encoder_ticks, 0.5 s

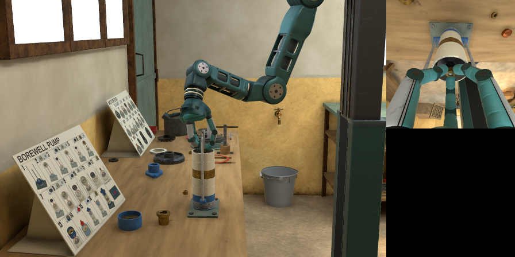R joints -22 16 98 28 -90 150, 418 206 206, -21 0 -98, -47 -88 10, 12, tips 0 -14 152, 12 7 152, -13 7 152. Torso joints 834. Base. Camera 335 1666 565, 8 -98 -20, -100 -7 -2
1795,2226,3157,2364,1024,3760,12,0,-14,152,12,7,152,-13,7,152,834,0,0,2048

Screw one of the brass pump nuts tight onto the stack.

1789,2202,3194,2297,1071,3894,12,0,8,139,-16,-9,131,15,-9,131,834,0,0,2048
